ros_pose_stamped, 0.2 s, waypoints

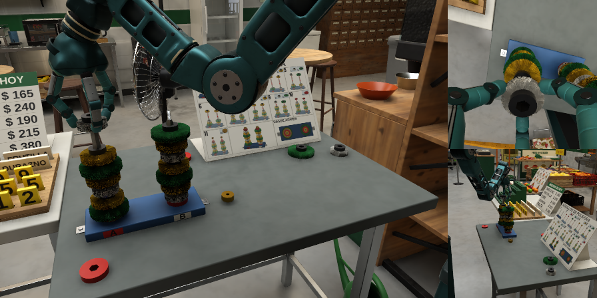R 506 248 247, 0 0 -100, -62 -79 0, 48, tips 0 -32 152, 28 16 152, -29 17 152. Base. Camera -96 447 452, 67 -61 -42, -68 -74 -2
pose: {position: {x: 0.5061, y: 0.2476, z: 0.2475}, orientation: {x: 0.945, y: -0.327, z: -0.001, w: 0.000}}
gripper: {position: 0.0482}
thumb: {thumb_x: 0.0000, thumb_y: -0.0316, thumb_z: 0.1519}
index: {index_x: 0.0281, index_y: 0.0162, index_z: 0.1522}
middle: {middle_x: -0.0287, middle_y: 0.0166, middle_z: 0.1521}
base: {forward: 0.0000, left: 0.0000, turn_left: 0.000}

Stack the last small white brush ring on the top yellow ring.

pose: {position: {x: 0.5063, y: 0.2473, z: 0.2258}, orientation: {x: 0.945, y: -0.327, z: 0.000, w: -0.001}}
gripper: {position: 0.0338}
thumb: {thumb_x: 0.0000, thumb_y: -0.0157, thumb_z: 0.1462}
index: {index_x: 0.0073, index_y: 0.0044, index_z: 0.1434}
middle: {middle_x: -0.0083, middle_y: 0.0049, middle_z: 0.1435}
base: {forward: 0.0002, left: 0.0000, turn_left: 0.000}
